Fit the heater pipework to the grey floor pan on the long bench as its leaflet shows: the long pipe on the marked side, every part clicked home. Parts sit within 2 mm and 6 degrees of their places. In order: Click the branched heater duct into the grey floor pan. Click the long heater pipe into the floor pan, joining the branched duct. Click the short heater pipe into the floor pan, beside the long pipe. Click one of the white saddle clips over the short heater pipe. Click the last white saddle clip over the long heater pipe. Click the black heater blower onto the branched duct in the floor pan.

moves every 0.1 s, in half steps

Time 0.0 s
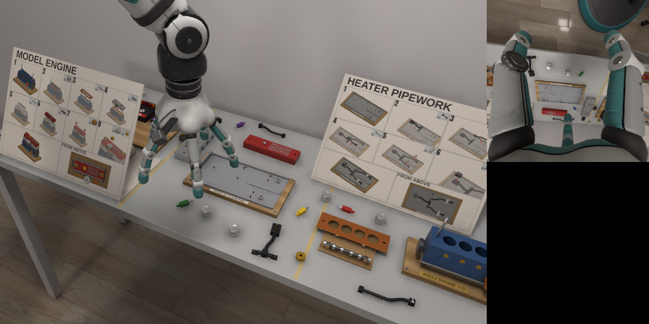C540 R476619399500600500468500595158t500410647i585472647m553573647r447573647l415472647e411484369

R498498498
Rt500504500i496501500m498497500r502497500l504501500
R498496498t500507500i493502500m496494500r504494500l507502500
R498494498t500510500i491503500m494492500r506492500l509503500
Rt500510500i491503500m494492500r506492500l509503500
Rt500508500i491503500m494492500r506492500l509503500
Rt500506500i490503500m494492500r506492500l510503500
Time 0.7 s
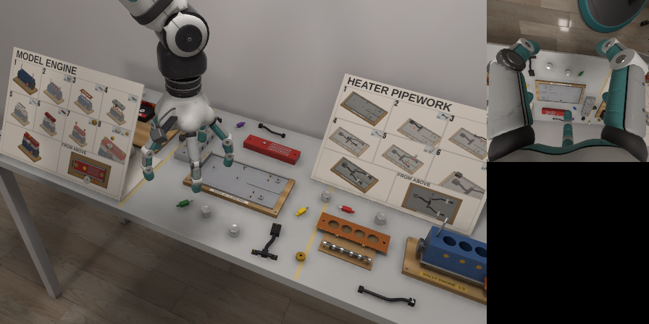C540 R476618399500600500468500595136t500424647i572476647m545561647r455561647l428476647e410483369

Rt500505500i490504500m494491500r506491500l510504500
Rt500506500i490504500m494491500r506491500l510504500
R499498496t500507500i490503500m494491500r506491500l510503500
R497498493t500507500i489503500m493491500r507491500l511503500
Rt500508500i489503500m493491500r507491500l511503500
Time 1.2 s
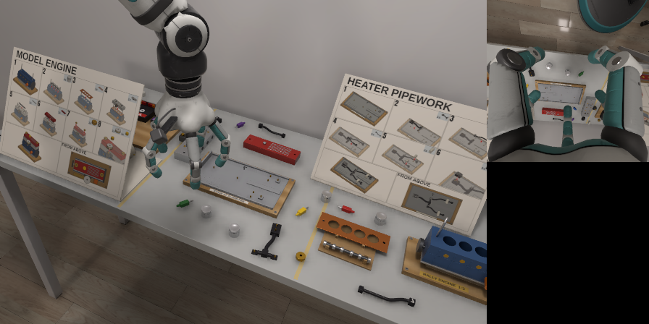C540 R476618399500600500468500595107t500434647i557481647m535548647r465548647l443481647e410483369

Rt500508500i489504500m493491500r507491500l511504500
Rt500509500i489504500m493491500r507491500l511504500
Rt500508500i489504500m493491500r507491500l511504500
Rt500509500i489503500m493491500r507491500l511503500
Rt500510500i489503500m493490500r507490500l511503500
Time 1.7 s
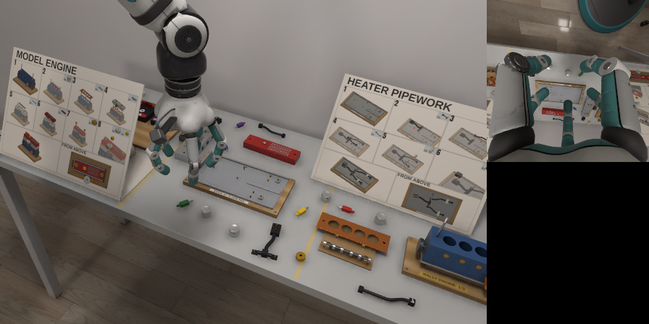C540 R476618398500600500468500595079t500446647i542486647m526536647r474536647l458486647e410483369

Rt500511500i489504500m493490500r507490500l511504500
Rt500511499i494502499m497495499r503495499l506502499
Rt500511499i494502499m497496499r503496499l506502499 B504502500
Rt500511500 B511507500
Rt500502500i495502499m497496499r503496499l505502499 B521514500
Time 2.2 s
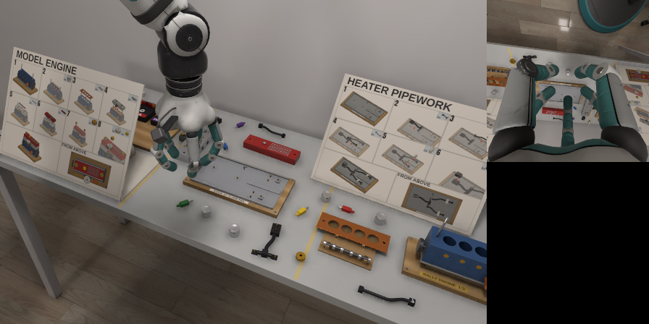C540 R477618399500600500468500595051t500463646i530490646m519526646r481526646l470490646e412483370

Rt500514494i477507489m486480489r514480489l523507489 B530520500
Rt500502500i500500501m500500501r500500501l500500501 B538524500
Rt500505498i496501498m497496498r503496498l504501498 B543527500
Rt500497503i511496505m507510505r493510505l488496505 B547530499
B548531499
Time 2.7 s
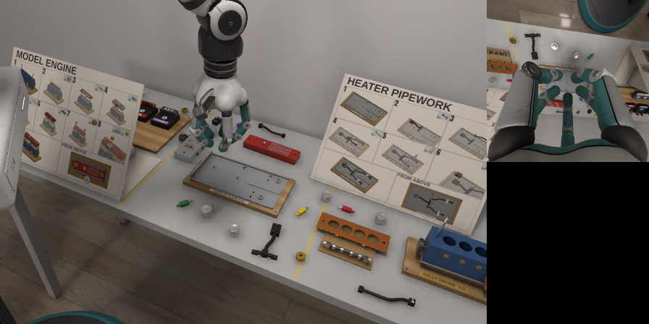C540 R493618419500600500468500595033t500472645i522493644m514518644r487518644l478493644e427483389

B547530500
Ri503499501 B545528500
R497496495l499500500 B541526500
Ri501500500 B534522500
B526517500
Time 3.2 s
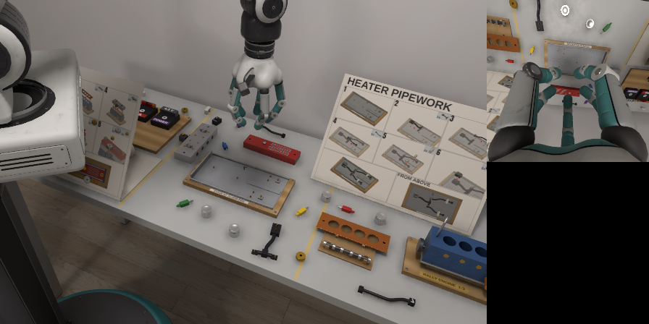C540 R510618441500600500468500595044t500470647i528491647m518524647r482524647l471491647e444483410

B517511500
B508505500
hold
hold
hold
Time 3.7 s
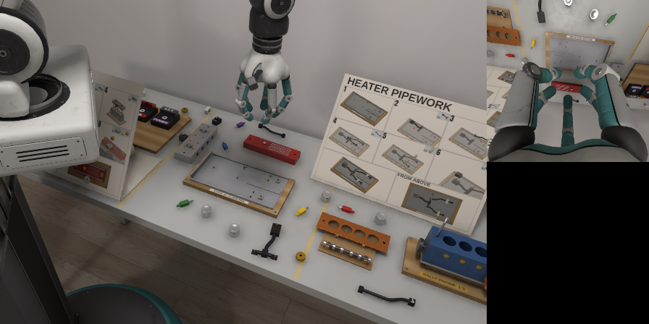C540 R513618444500600500468500595044t500470647i528491647m518524647r482524647l471491646e447483414

hold
hold
hold
hold
R500504492500510500500
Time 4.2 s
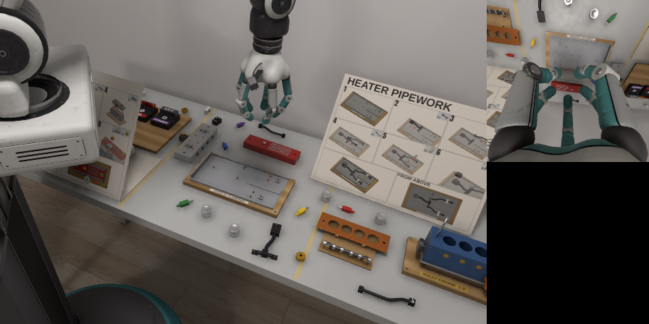C540 R513618444500600500468500595044t500470647i528491647m518524647r482524647l471491646e447483415

R499510484500522500500
R501516476500536500500
R502522470500546500500
R502530462500558500500
R503534456500566498500
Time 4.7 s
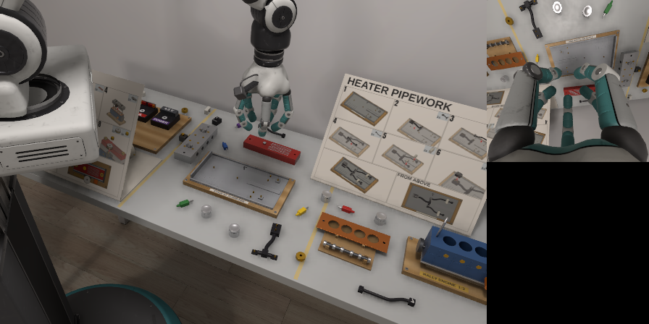C540 R514622439500600500498500600044t500470647i528491647m518524647r482524647l471491646e451485414

R504534454500570498500
R503534456500572500500
R501534455500572500500
R502536453500572500500
R504536454500572500500
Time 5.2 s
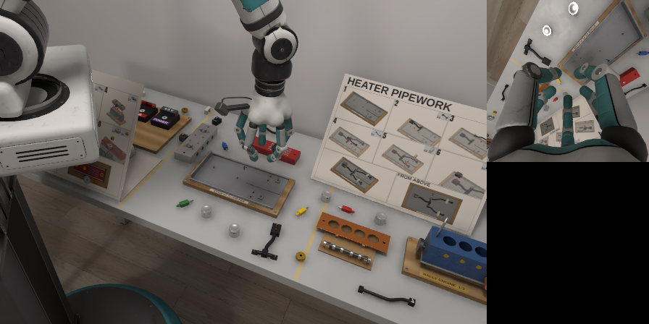C540 R515633427500600500565500576044t500470647i528491647m518524647r482524647l471491646e457488411

R503536456500572500500
R503534456498572498500
R501534455498572500500
R503534456500572500500
R504536454500570498500
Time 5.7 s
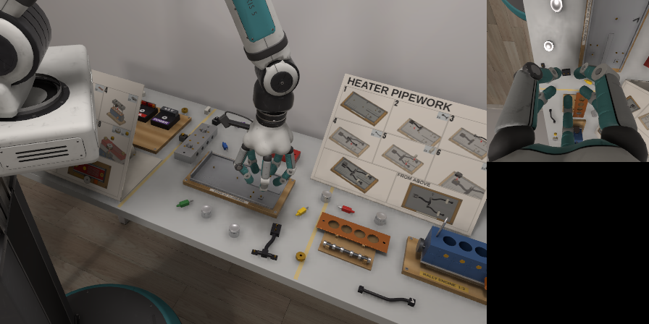C540 R516643415499600500598501519044t500470647i528491647m518524647r482524647l471491646e465493407

R504536454500570498500
R503536456500572500500
R503534456500572500500
R503534456500572500500
R503534456500572500500
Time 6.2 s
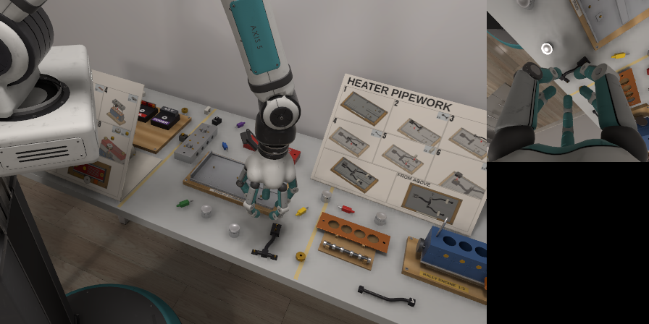C540 R518653403500600500589500453044t500470647i528491647m518524647r482524647l471491646e472499401

R503536456498570500500
R503534458498568500500
R502530462500564498500
R501524467500552498500
R499518475500538500500
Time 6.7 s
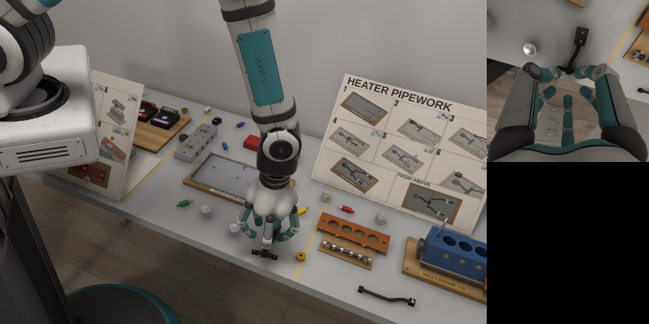C540 R518662393500600500550500414044t500470647i528491647m518524647r482524647l471491646e478506394

R499512484500526500500
R500506492500516500500
R499502496
hold
hold
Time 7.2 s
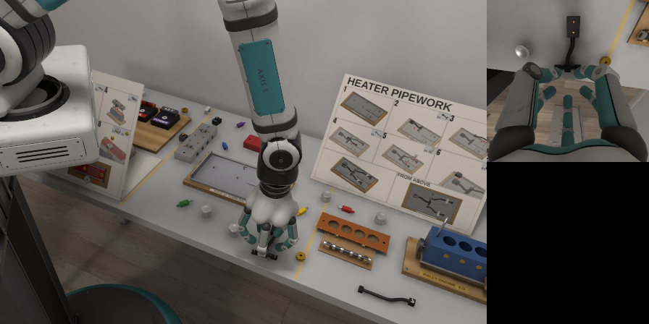C540 R519664390499600500535500406044t500470647i528491647m518524647r482524647l471491646e479508393

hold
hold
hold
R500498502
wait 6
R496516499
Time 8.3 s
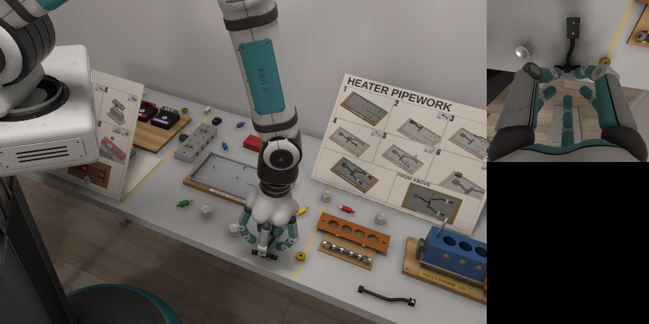C540 R519664391500600500535500406044t500470647i528491647m518524647r482524647l471491646e479508393

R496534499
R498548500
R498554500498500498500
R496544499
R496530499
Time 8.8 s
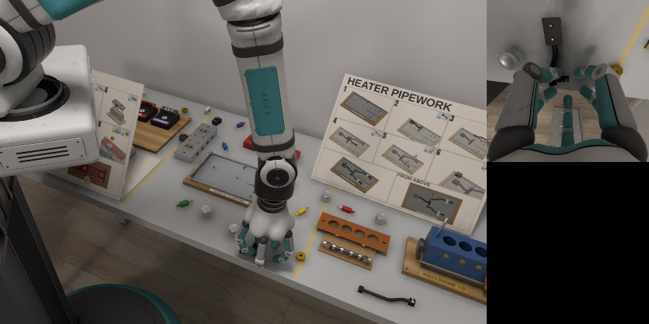C540 R518675391500600500535500406044t500470647i528491647m518524647r482524647l473491645e485516393

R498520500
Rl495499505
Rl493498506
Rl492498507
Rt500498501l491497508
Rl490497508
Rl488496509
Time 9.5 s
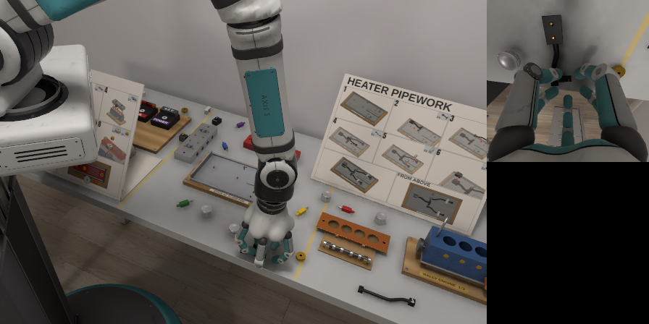C540 R518676391499600500535500406043t500471646i528491647m518524647r482524647l477492643e486517393

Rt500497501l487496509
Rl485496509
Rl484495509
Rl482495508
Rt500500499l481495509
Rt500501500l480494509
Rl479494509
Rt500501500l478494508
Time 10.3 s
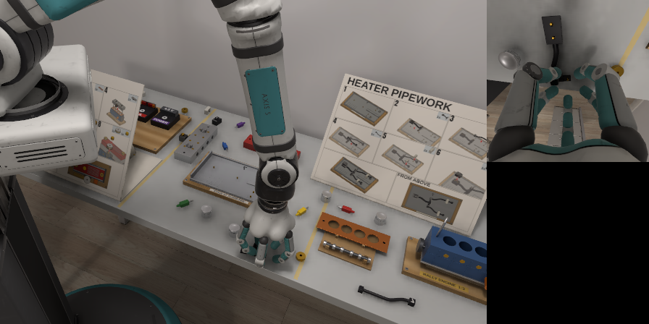C540 R518675391499600500535500406044t500470647i528491647m518524647r482524647l476492645e486517393

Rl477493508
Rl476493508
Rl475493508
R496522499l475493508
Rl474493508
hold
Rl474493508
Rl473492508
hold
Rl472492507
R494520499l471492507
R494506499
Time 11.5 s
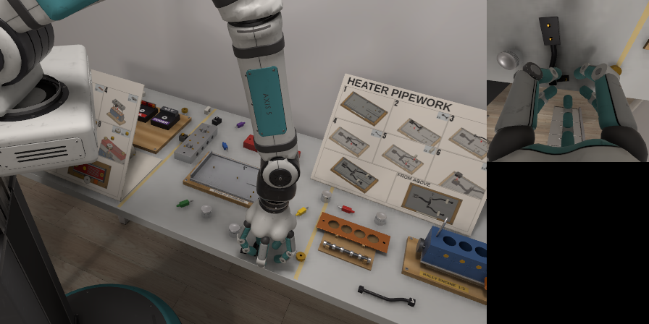C540 R519675391499600500535500406044t500470647i528491647m518524647r482524647l472491646e485517393

R490490500
R479478502500496498500l476493505
R473462502500492498500l512503497
R469470502500492498500l522506495
R473484502500494498500l520506495
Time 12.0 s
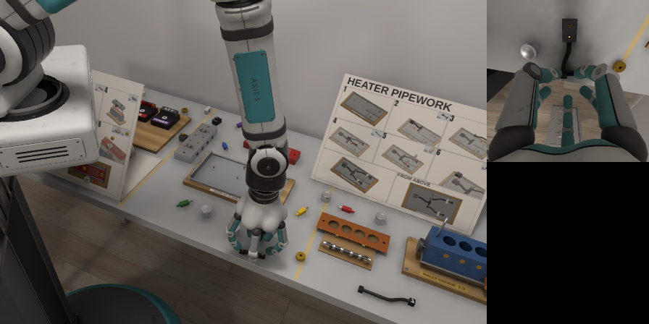C540 R513669391500600500539500408044t500470647i528491647m518524647r482524647l464489649e481510393

R485494501500496500500l511503497
hold
R498500500
hold
hold
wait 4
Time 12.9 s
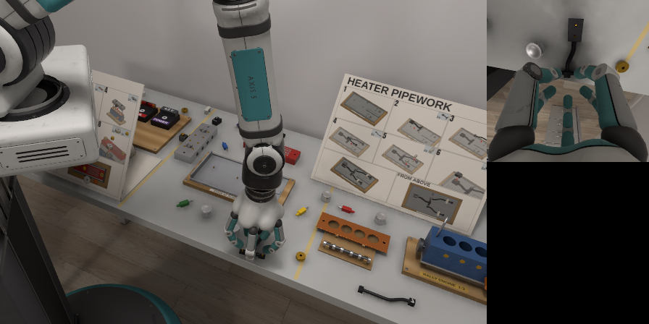C540 R512669391500600500540500409044t500470647i528491647m518524647r482524647l471491647e481509393

R498512498
R497524497500502500500
R497532497500504500500
R497534497500504498500
R497528497500504498500
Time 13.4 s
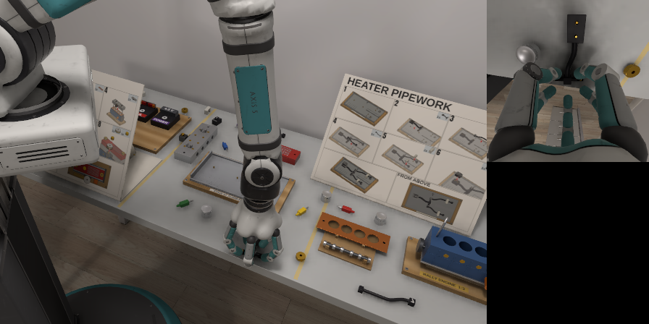C540 R512676391500600500538500408044t500470647i528491647m518524647r482524647l471491647e484515393

R497520497
R498510498
hold
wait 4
Rt500504500i497501500m498497500r502497500l504501500
Rt500505500i495502500m497496500r503496500l505502500
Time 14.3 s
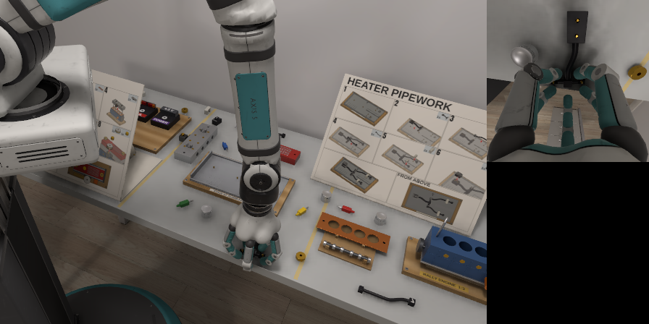C540 R512678391500600500538500407041t500472647i527491647m517523647r483523647l473491647e486517392

R498500500t500505500m497496500r503496500l505502500
Rt500505500i495502500m497496500r503495500l505502500
Rt500505500i495502500m497496500r503495500l505502500
Rt500505500i495502500m497495500r503495500l505502500
Rt500505500i495502500m497495500r504495500l505502500
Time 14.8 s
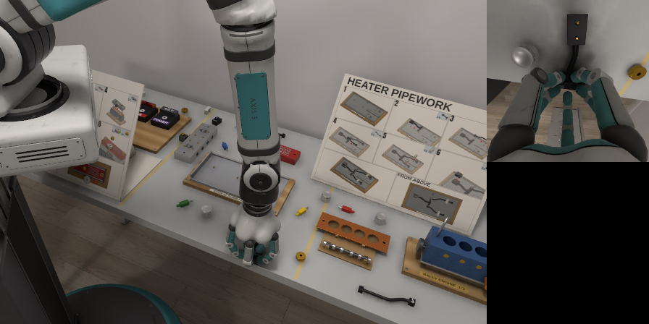C540 R512678391500600500538500407026t500480647i520494647m513517647r488516647l480494647e486517392

Rt500505500i494502500m497495500r504495500l506502500
Rt500500499i499500499m496495499r504495499l506501499
Rm496494499r504495499l507501499
Rm496494499r504495500l507501499
Rm497495500r503496500
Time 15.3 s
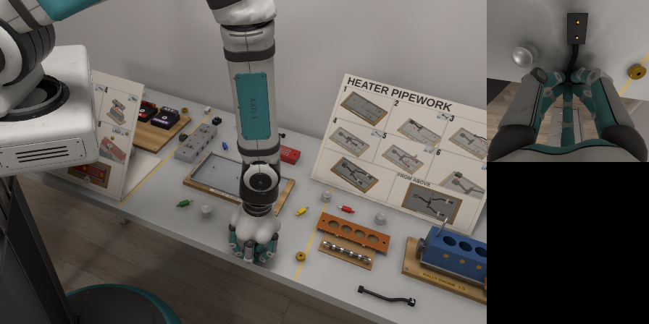C540 R512678391500600500538500407015t500479647i521493647m508512647r493510647l486497647e485517392

Rm500498500r503495500l506501500
Rt500501500r504494501l502500499
Rm498497498r505493501l503500498
Rt500505498i493502497m495493496r504495495l507502496
Rt500508496i488504494m492489493r505493491l512504493
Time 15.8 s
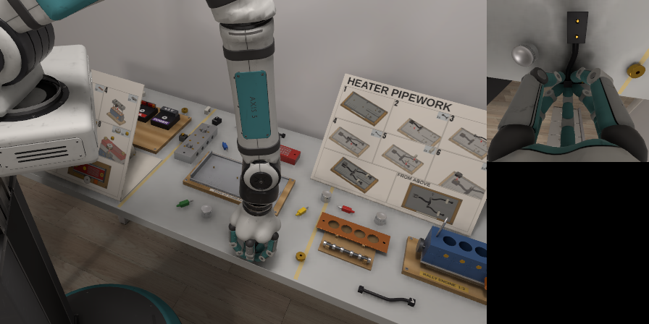C540 R512678391500600500537500407011t500479647i520493647m508510647r496505649l488496647e485516392

Rt500510495i486505493m491488492r506492490l514505492
R498494500i487504494r507491491
R498482500i488503494m492488492
R498468500t500508496
R498456500r506491493
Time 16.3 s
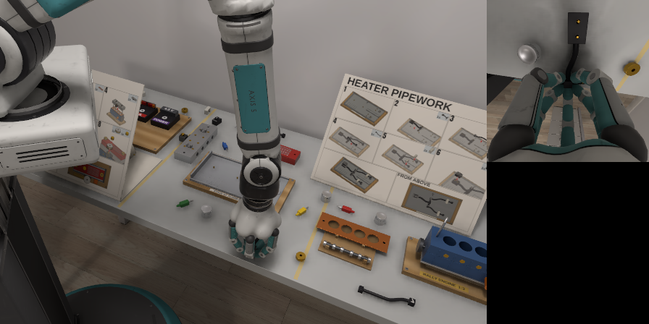C540 R511675391500600500538500407010t500480646i519494647m507510647r496505646l488496647e484514393

R498456500
R498464500
R500476498
hold
hold
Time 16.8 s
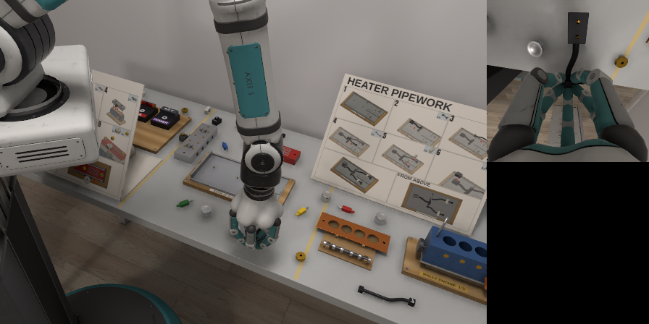C540 R512667391500600500538500407010t500480646i519494647m507510647r496505646l488496647e479508393

hold
R496492511500490500500
R494484527500478500500
R495476544500466500500
R494470556500456502500
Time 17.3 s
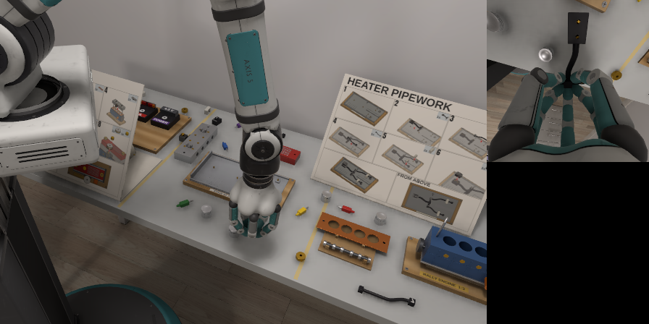C540 R511664396500600500551500414010t500480646i519494647m507510647r496505646l488496647e478505397

R492464568500444502500
R490464578502438502500
R490470586502434502500
R492480588502432502500
R491492590502432502500
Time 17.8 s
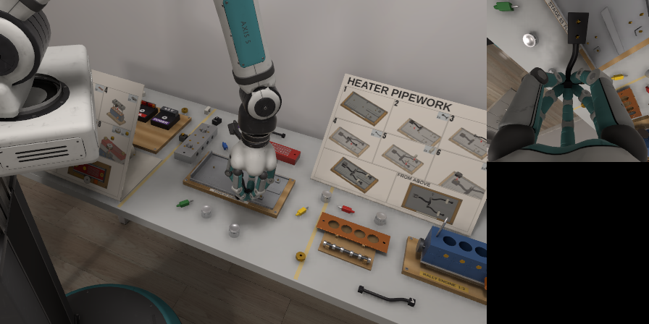C540 R509657417498600499590501456010t500480646i519494647m507510647r496505646l488496647e472500410

R489502590502434502500
R488512583503438503500
R490518576503444503500
R493518560502454502500
R495514544502464500500
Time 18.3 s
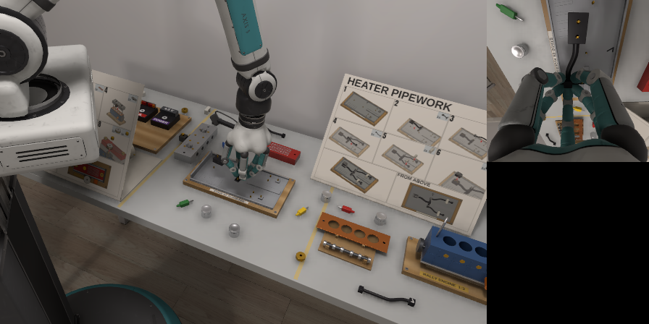C540 R507660440496600498599504512010t500480646i519494647m507510647r496505646l488496647e471504424

R496508528502476500500
R497504516502486500500
hold
hold
R500498498
hold
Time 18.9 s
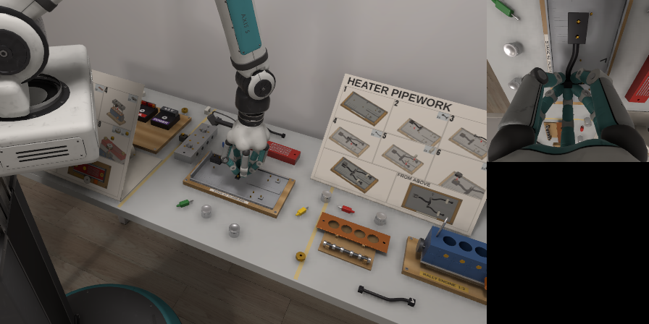C540 R507661444496600499598504521010t500480646i519494647m507510647r496505646l488496647e471505427

hold
hold
hold
hold
hold
hold
R499498496
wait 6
R493508515
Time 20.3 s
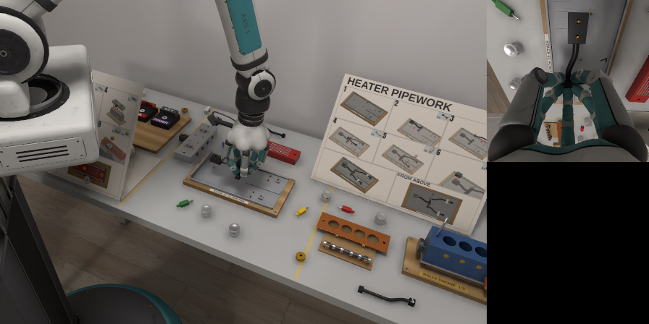C540 R507662444496600499598504521010t500480646i519494647m507510647r496505646l488496647e471505427

R487518530i488502495m492487492l514505492
R488524536
R490524529
R492522517
R494518507502500498500
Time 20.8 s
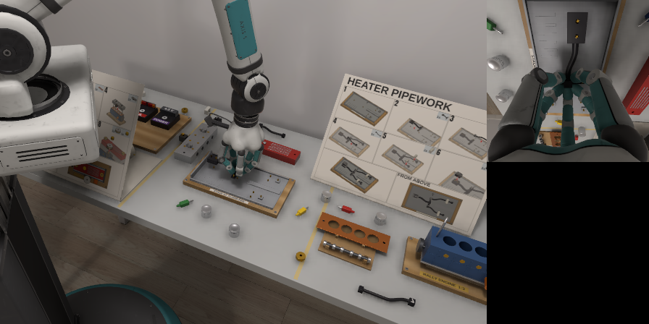C540 R504668451496600499598504521010t500480646i519494647m507510647r496505646l489496647e473511433

R498514502
R498512500
R500508498
hold
R498498498
hold
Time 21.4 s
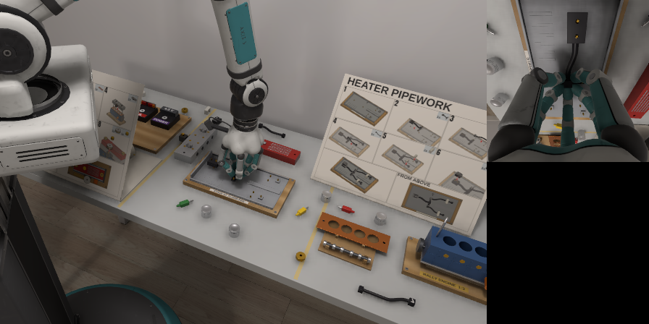C540 R504671452497600499598503521010t500480646i519494647m507510647r496505646l489496647e474513434

hold
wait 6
R498504498500500502500
R501510496
R501510496
R498506498
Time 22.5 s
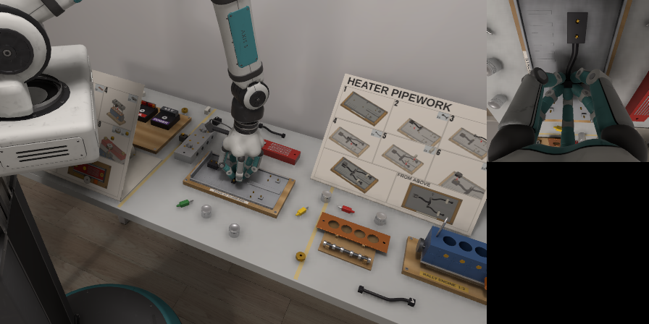C540 R504672452496600499598504521010t500480646i519494647m507510647r496505646l489496647e475514434

R498504498
R498506498
hold
hold
Rt500510495i484504491m489484488r509488490l518506489
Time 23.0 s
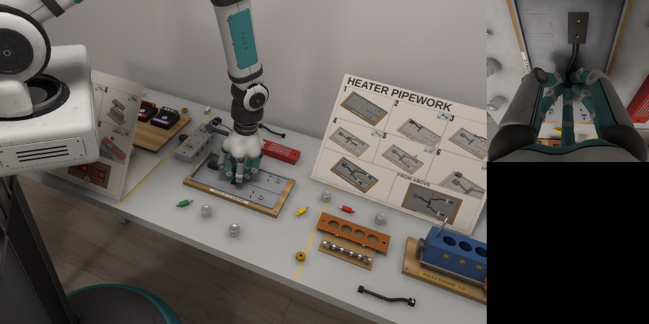C540 R504673452496600499598504521010t500480646i519494647m507510647r496505646l489496647e475515434

R498502498t500520489i472508481m482474476r516478479l529510477
R498506498t500528481i462511468m476466462r522470464l539513463
R498510498t500528480m476467462l538513463
R498516498500502500500
R498524498
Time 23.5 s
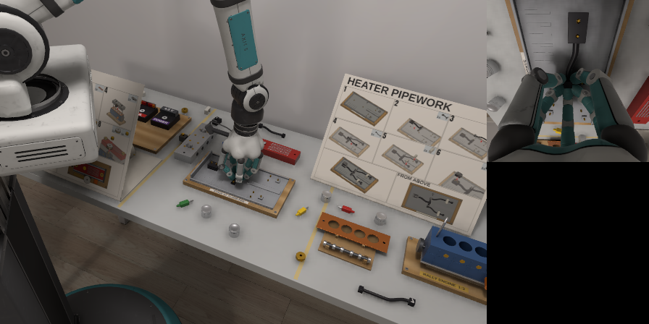C540 R504674452496600500598504520007t500481645i518494645m506509646r497504645l490497646e476516434

R498530498t500528481i462512469m477468464l538512464
R498536498500500500500
hold
hold
R498526498
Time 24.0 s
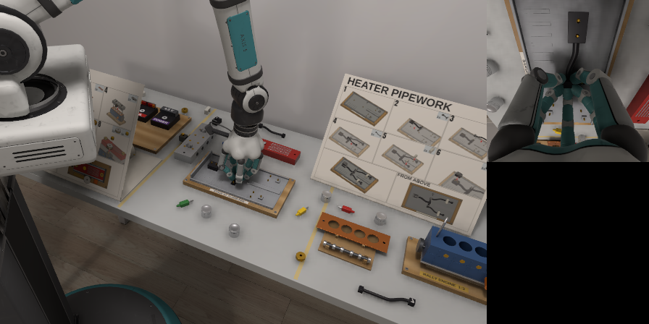C540 R504674452496600500598504521007t500481645i518494645m506509646r497504644l490497646e476517434

R498518498
R498508498
R497502497t500522486i470510478m481474475r517477475l530510475
R498500498t500508496i488504494m493490493r506491493l512504493
Rt500499500i499500500m500499500r500499500l501500500
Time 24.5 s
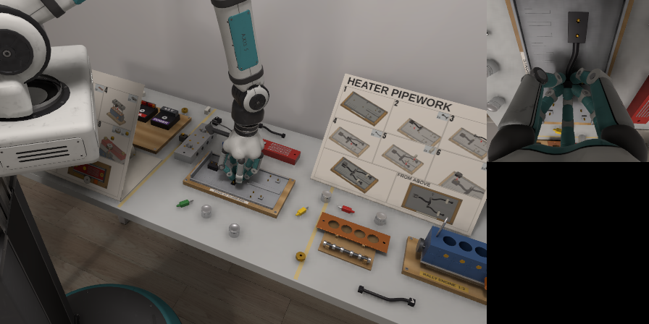C540 R504674452496600500598504521008t500480646i519494646m507509646r497504645l489496646e476516434

Ri500499500m500500499r500501500l500500499
Rt500500499i500500499m500500499r500500499l500500499
Rt500500499i500500499m500500499r500500499l500501499
Rt500499499i501500499m501501499r499501499l499500499
Rm501501500
Rt500499500
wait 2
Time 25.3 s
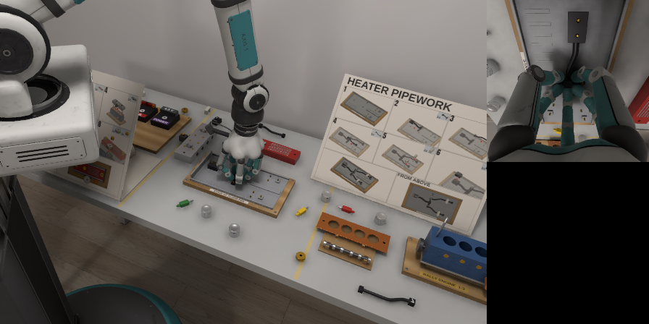C540 R504674452496600500598504521014t500477646i522493646m508511645r495506644l486495646e476516434

R498480498t500501500
R498456498500502500500t500500501i501499500m502502500r499502500l499500500
R504432493500514500500t500499500i503499500m504505500r495507501l494498500
R510424484498528500500t500499501i503499501m505507501r493510502l492498501
R523432468498548500500i501500501m504506501r492511502l493498501
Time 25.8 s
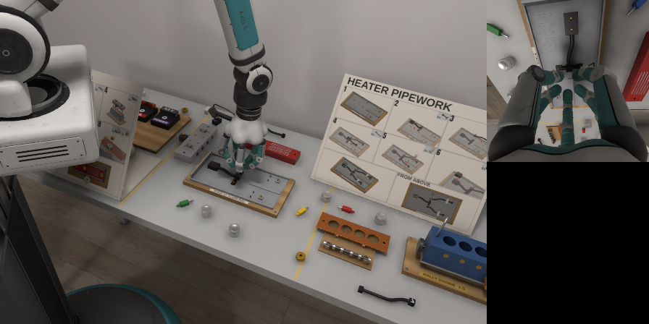C540 R506660450496600500600504506025t500476646i524492646m513517646r490513645l480493646e470506430

R537448453498564500500
R550472437498572500500i498501500
R556490428496574499500
R559500425496576499500
R559500425498576498500
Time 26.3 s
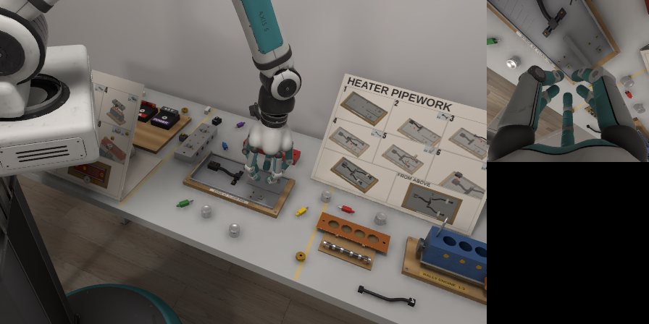C540 R520655432496600500581503441032t500476647i523493646m514519647r486519646l478493647e473504418

R559498425498574498500
R559498425496574499500
R559498425496574499500
R559498425498574498500
R559498425498574498500
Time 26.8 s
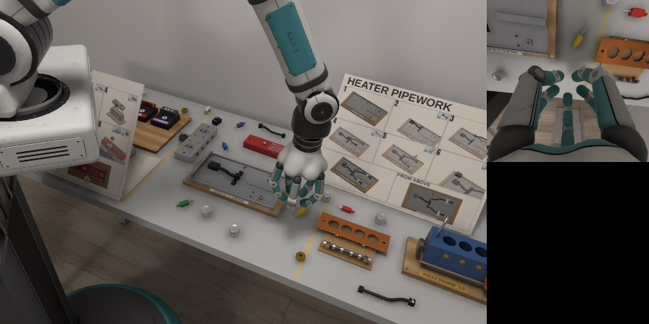C540 R536655412497600500524501403032t500476647i523493646m514519647r486519646l478493647e479508406

R559500425498574498500
R559500427497574497500
R559498427496574499500
R559498427498574500500
R559498425498574498500
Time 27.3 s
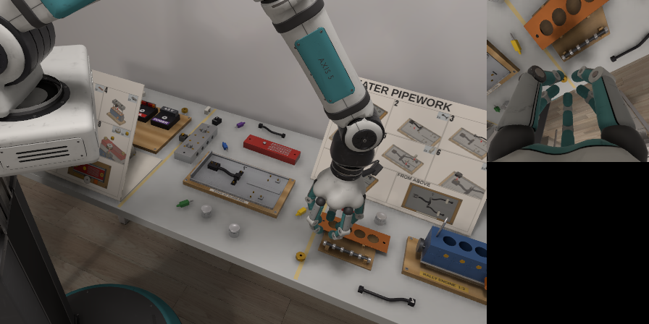C540 R551655394498600500463499407032t500476647i523493646m514519647r486519646l478493647e485516395

R559498427498574498500
R558500428498574498500
R553512434498574498500
R545522440498570498500
R534532456498560498500
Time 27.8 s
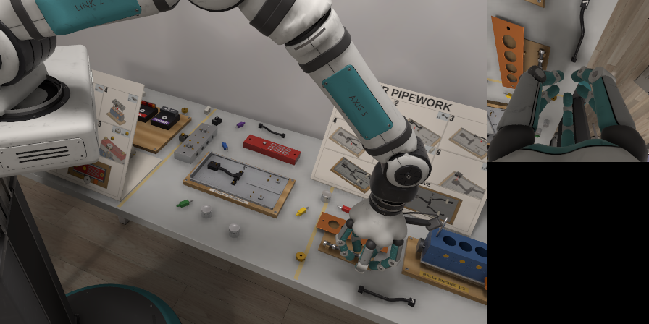C540 R567658374499600500410499457032t500476647i523493646m514519647r486519646l478493647e490528386

R523536470498550498500
R512532484500536498500
R506522491500522498500
R501510494
R498500498498502500500
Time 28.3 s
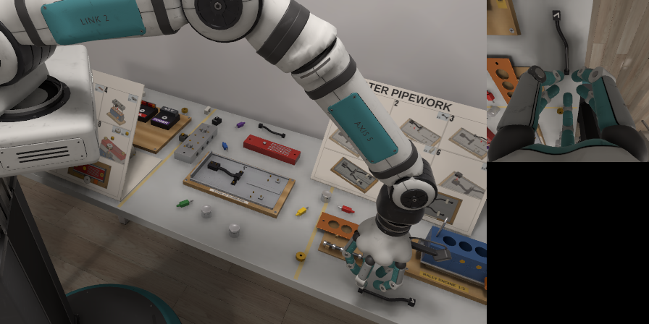C540 R570665370500600500402500479032t500476647i523493646m514519647r486519646l478493647e493536383

hold
R498498502
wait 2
R498498502
R497498503
hold
